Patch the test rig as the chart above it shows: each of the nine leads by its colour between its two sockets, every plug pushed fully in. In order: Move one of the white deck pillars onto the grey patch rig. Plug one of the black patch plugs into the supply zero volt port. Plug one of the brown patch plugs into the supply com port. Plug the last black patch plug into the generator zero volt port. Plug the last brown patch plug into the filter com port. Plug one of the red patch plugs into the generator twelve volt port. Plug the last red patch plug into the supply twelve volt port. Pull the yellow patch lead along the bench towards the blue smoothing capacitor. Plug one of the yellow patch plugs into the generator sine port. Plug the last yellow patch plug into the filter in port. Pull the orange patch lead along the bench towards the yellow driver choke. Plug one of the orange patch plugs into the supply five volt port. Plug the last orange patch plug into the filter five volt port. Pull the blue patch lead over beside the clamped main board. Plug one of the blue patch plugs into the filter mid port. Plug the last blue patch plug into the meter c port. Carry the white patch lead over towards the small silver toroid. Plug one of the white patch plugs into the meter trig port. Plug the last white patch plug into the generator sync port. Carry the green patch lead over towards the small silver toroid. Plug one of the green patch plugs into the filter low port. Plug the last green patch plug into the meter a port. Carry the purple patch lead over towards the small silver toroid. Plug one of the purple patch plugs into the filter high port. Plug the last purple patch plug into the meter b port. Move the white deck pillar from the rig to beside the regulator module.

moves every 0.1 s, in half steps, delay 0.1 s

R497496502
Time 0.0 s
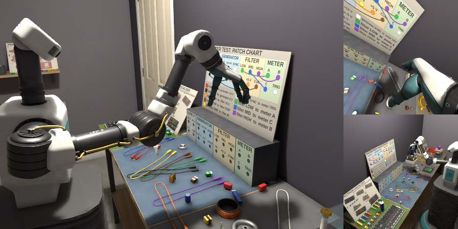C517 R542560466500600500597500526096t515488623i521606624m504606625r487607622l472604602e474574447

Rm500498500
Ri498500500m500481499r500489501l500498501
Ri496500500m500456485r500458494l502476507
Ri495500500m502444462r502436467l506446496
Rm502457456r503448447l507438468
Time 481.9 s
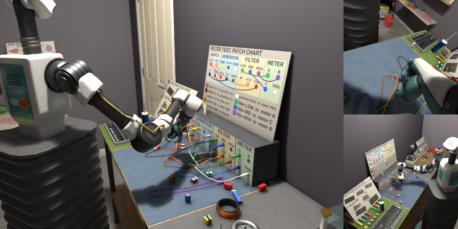C517 R495632541494597477423510563010t517529606i517565608m506543574r490540566l479539560e469595478

R496496491 B468489468
B460487460
B455485455
B454484453
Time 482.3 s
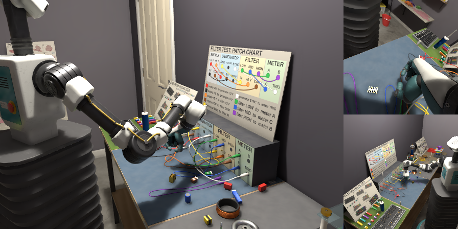C517 R495632513492597478429510570010t517529606i517565608m506543574r490540566l479539560e465595456

B456485456
B462487462
B469490469
B480493479
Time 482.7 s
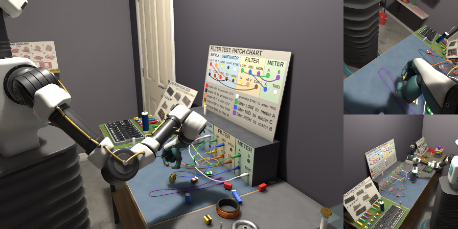C517 R491631479489597480439509578010t517529606i517565608m506543574r490540566l479539560e454595427

hold
hold
hold
hold
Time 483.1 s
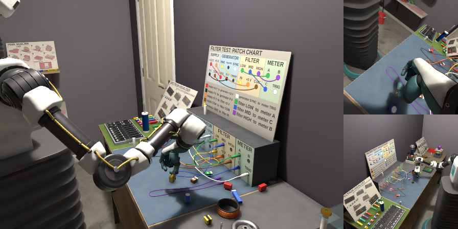C517 R490632473489597480441510580010t517529606i517565608m506543574r490540566l479539560e451595419

hold
hold
hold
hold
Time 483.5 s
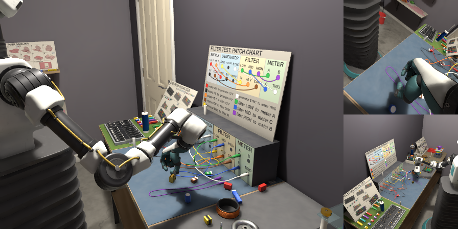C517 R491632473489597480441510580010t517529606i517565608m506543574r490540566l479539560e451595419

hold
hold
hold
R498506504501508502500
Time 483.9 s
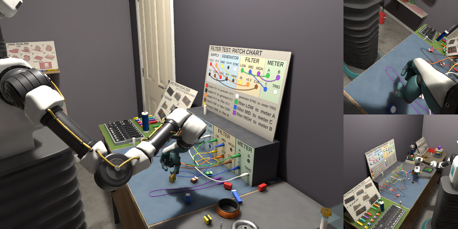C517 R491632473489597480441510580010t517529606i517565608m506543574r490540566l479539560e451595419

R500518507504516505500
R502538513505526506500
R505548516506532508500
R503548518506536508500
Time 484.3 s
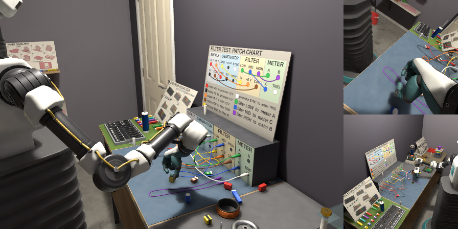C517 R491637475483597484451506587010t517529606i517565608m506543574r490540566l479539560e450596418

R504538515506534508500
R501536512506524505500
R500536507504514502500
R498524504
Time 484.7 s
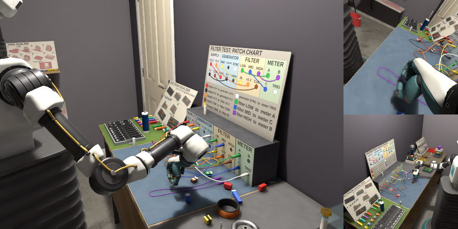C517 R492646478475597492469500595010t517529606i517565608m506543574r490540566l479539560e448598417

R497508502500502500500
R498498501
hold
hold
hold
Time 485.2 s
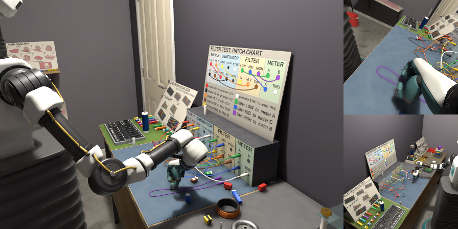C517 R492648479475596492471500596010t517529606i517565608m506543574r490540566l479539560e447599418

R474522492500504500500
R457544485502508499500
R458550484
R477536492
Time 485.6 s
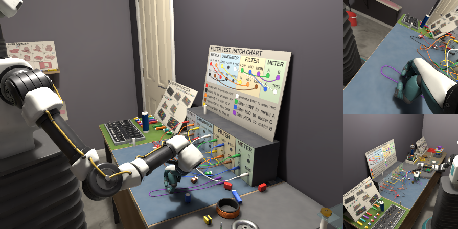C517 R487654477475597493474500596010t517529606i517565608m506543574r490540566l479539560e443600414

R490526500500502500500
R497518502
R498508501
Rt500500501
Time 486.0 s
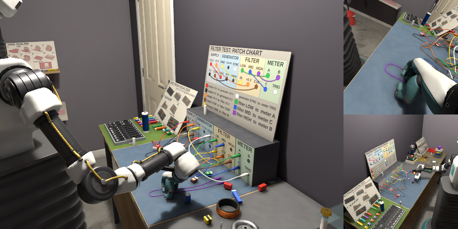C517 R485659476475597494475499597010t517529606i517565607m506543574r490540566l479539560e440602414

hold
hold
Rt500504501i500495501
hold
Ri501495500
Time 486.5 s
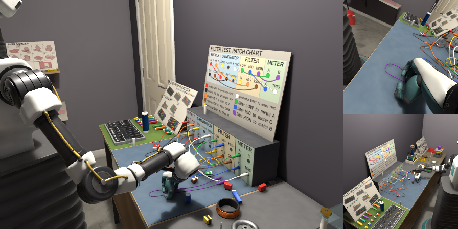C517 R485659476475597494475500597008t517530606i518564608m506543574r490540566l479539560e440602414

Rt500503500i501494500
hold
Rt500498500i501495500
Rt500496500i501495500
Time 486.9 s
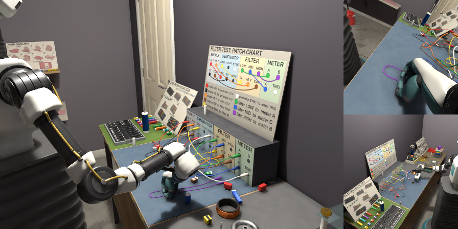C517 R485659476475597494475499597002t518534606i519558608m506543574r490540566l479539560e440602414

R497502500i500495499
Ri500495500
Ri500495499
hold
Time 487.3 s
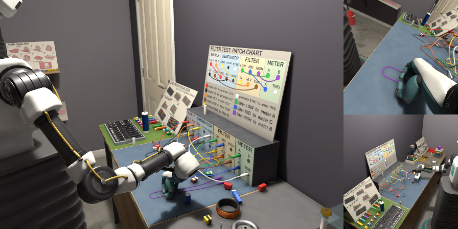C517 R485659477475597494475499597003t518531606i519553608m506543574r490540566l479539560e440602414

Ri501495499
hold
Rt500501500i500499499
R496502498t500504500i500498499m500500497r500500497l500500497
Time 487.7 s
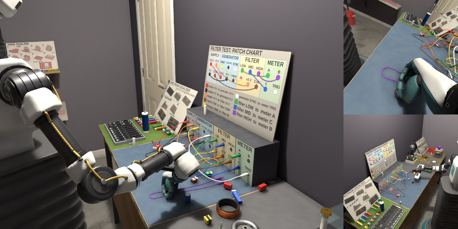C517 R485659476475597494475499597000t518531606i520549607m506543574r490540566l479539560e440602414

Ri500498499l501500497
R497502500t500503500m500500497r500500497
Rt500502500i501497499m500500497r500500497l501501498
Rt500502500m500500497r500500497l500500498
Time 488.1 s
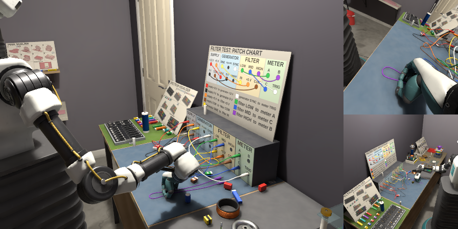C517 R485659476475597494475499597000t518535605i520548607m506543571r490540563l479539557e440602414

Rm500500497l500500498
Rt500503499i500497498m500500497r500501498l500501498
hold
R497500500
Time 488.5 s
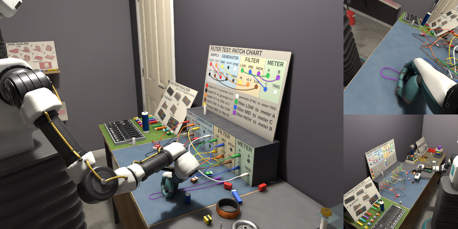C517 R485659476475597494475499597000t518535605i520548607m506544567r490540560l479540554e440602414

Rm500501499r500501499
R498502501
hold
hold
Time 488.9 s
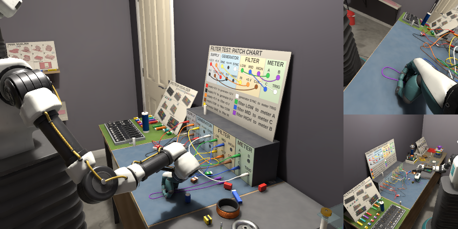C517 R485659476475597494475499597000t518535606i520548607m506544566r490541559l479541554e440602414

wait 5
R498490501
R497480500498500501500
R497466500t500502499
R497452500498500504500m500500501
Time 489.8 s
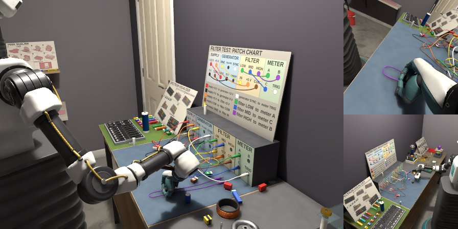C517 R485657476475597494475500597000t518535606i520549607m506544566r490541559l479541554e441602413

R498436497499498506500r500500501
R495426494499496506500m500499502l500499501
R492416486499494506500
R488408477499492506500
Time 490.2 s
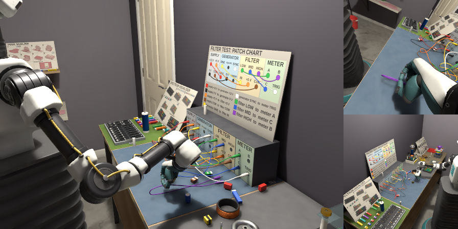C517 R484645475472596492473500596000t518535606i520549607m506544567r490541560l479540554e444597408

R485404469496488505500
R483406467495486506500
R483402470492484506500
R485404474494486505500
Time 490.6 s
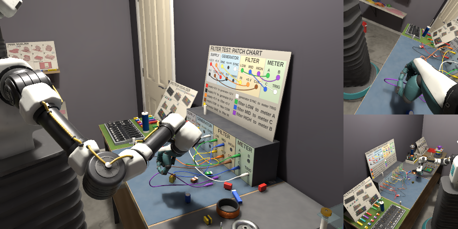C517 R482627469470594488465501594000t518535606i520549607m507543568r490541560l478540555e451585398

R488402477495486504500
R490400480495488504500t500503499i501496498m500501499r500500499l500501499
R492398486497488502500
R493398490497490502500
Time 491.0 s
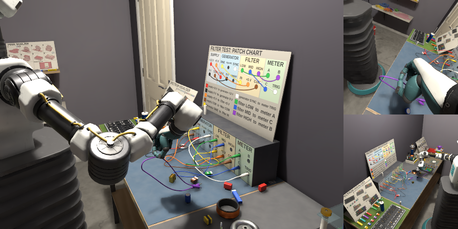C517 R480607464469593481457504590000t518535606i520548607m506544567r490541560l478540554e457570392

R494398495498492501500
R495400496
R497398502499498498500
R496398508500502497500m500500499
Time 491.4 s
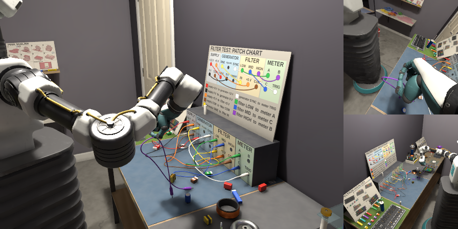C517 R479588462470593479452505588000t518535606i521548607m506544567r490541559l478541554e461558390

R496398515503504498500
R496398518505508496500
R495402526505514494500
R492406536505518494500
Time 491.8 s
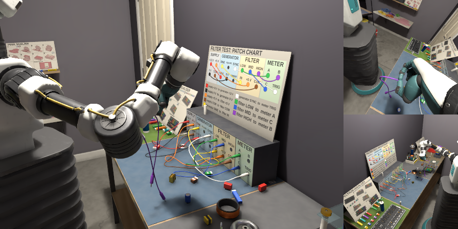C517 R479568465473595482456504590000t518535606i521548607m506544566r490541559l478541554e464554393

R484418552505522496500
R476432568506524498500m500500501
R468450581506528501500
R464464589506530501500
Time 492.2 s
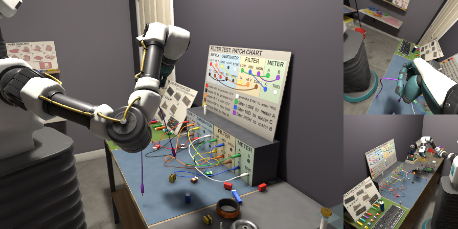C517 R476553476474596490470502595000t518535606i521548607m506544566r490541559l478541554e468557404

R462480593505534504500i499497498
R463492592506536505500r500500501l501500501
R464500589508536507500m500500501
R466504582510534507500t500503499
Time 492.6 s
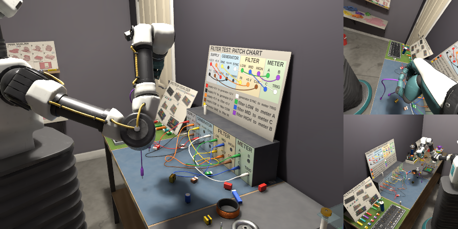C517 R469550494470595500493498600000t518535606i520548608m507544567r490541560l479541554e471566422

R473506567510530510500
R478506554509524508500
R484504539508518507500
R486502528505512506500
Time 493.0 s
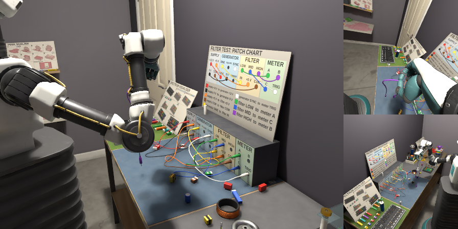C517 R464551507465593512512492599000t518535606i520548608m507544568r490541560l479541555e467576436

R491498514504506505500
R495496506
hold
R496498501
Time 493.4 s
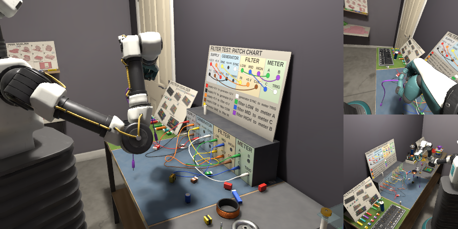C517 R463552510463592515517490598000t518535606i520548608m507544568r490541560l479541555e466579440

hold
hold
hold
hold
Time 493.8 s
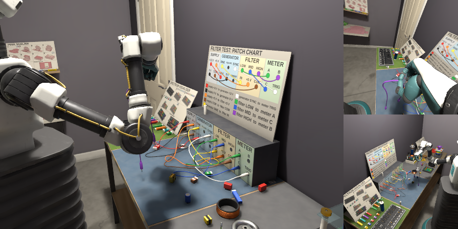C517 R463552510463592515517490598000t518535606i520548608m507544568r490541560l479541555e465579440

hold
hold
hold
hold
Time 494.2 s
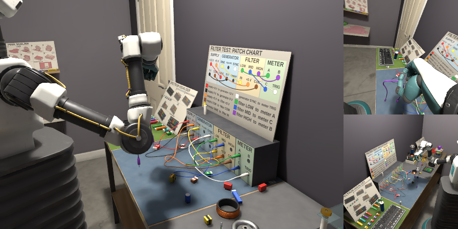C517 R463552510463592515517490598000t518535606i520548608m507544568r490541560l479541555e466579440

hold
hold
hold
hold
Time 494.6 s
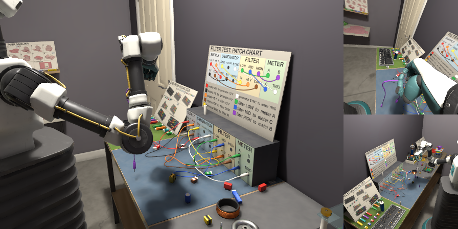C517 R463552510463592515517490598000t518535606i520548608m507544568r490541560l479541555e466579440

hold
hold
hold
hold
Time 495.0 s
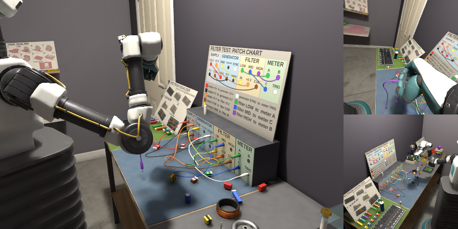C517 R463552510463592515517490598000t518535606i520548608m507544568r490541560l479541555e466579440

hold
hold
hold
hold
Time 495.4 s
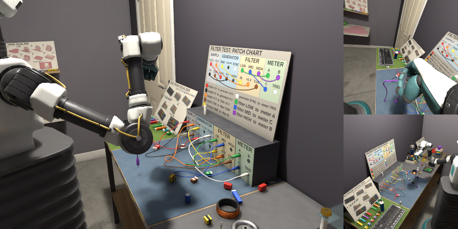C517 R463552510463592515517490598000t518535606i520548608m507544568r490541560l479541555e466579440

hold
hold
hold
hold
